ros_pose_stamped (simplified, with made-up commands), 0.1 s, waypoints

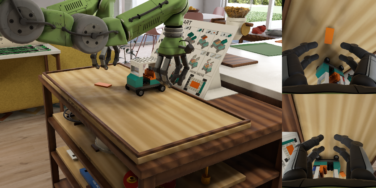R 592 -178 103, 0 0 -100, -100 -4 0, 26, tips 19 -21 147, 18 21 147, -18 20 146, -18 -21 147. L 496 116 99, 0 0 -100, 81 58 0, 55, tips 19 35 135, 18 -35 136, -18 -35 135, -18 36 135. Base. Camera -14 -950 404, 50 80 -34, 85 -53 1
right_pose: {position: {x: 0.5916, y: -0.1781, z: 0.1030}, orientation: {x: -0.721, y: 0.693, z: 0.000, w: 0.001}}
right_gripper: {position: 0.0260}
right_thumb: {thumb_x: 0.0186, thumb_y: -0.0209, thumb_z: 0.1468}
right_index: {index_x: 0.0184, index_y: 0.0211, index_z: 0.1468}
right_middle: {middle_x: -0.0184, middle_y: 0.0203, middle_z: 0.1462}
right_ring: {ring_x: -0.0184, ring_y: -0.0213, ring_z: 0.1470}
left_pose: {position: {x: 0.4964, y: 0.1162, z: 0.0994}, orientation: {x: 0.457, y: 0.890, z: -0.001, w: 0.003}}
left_gripper: {position: 0.0546}
left_thumb: {thumb_x: 0.0187, thumb_y: 0.0353, thumb_z: 0.1353}
left_index: {index_x: 0.0184, index_y: -0.0352, index_z: 0.1356}
left_middle: {middle_x: -0.0184, middle_y: -0.0353, middle_z: 0.1353}
left_ring: {ring_x: -0.0184, ring_y: 0.0356, ring_z: 0.1351}
base: {forward: 0.0000, left: 0.0000, turn_left: 0.000}

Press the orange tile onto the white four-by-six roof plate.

right_pose: {position: {x: 0.5924, y: -0.1780, z: 0.1020}, orientation: {x: -0.719, y: 0.695, z: -0.001, w: 0.001}}
right_gripper: {position: 0.0256}
right_thumb: {thumb_x: 0.0186, thumb_y: -0.0202, thumb_z: 0.1467}
right_index: {index_x: 0.0184, index_y: 0.0218, index_z: 0.1468}
right_middle: {middle_x: -0.0184, middle_y: 0.0204, middle_z: 0.1462}
right_ring: {ring_x: -0.0184, ring_y: -0.0212, ring_z: 0.1470}
left_pose: {position: {x: 0.4864, y: 0.1297, z: 0.0463}, orientation: {x: 0.491, y: 0.871, z: 0.003, w: 0.000}}
left_gripper: {position: 0.0547}
left_thumb: {thumb_x: 0.0187, thumb_y: 0.0354, thumb_z: 0.1353}
left_index: {index_x: 0.0184, index_y: -0.0345, index_z: 0.1359}
left_middle: {middle_x: -0.0184, middle_y: -0.0338, middle_z: 0.1341}
left_ring: {ring_x: -0.0184, ring_y: 0.0359, ring_z: 0.1351}
base: {forward: -0.0002, left: 0.0001, turn_left: 0.000}
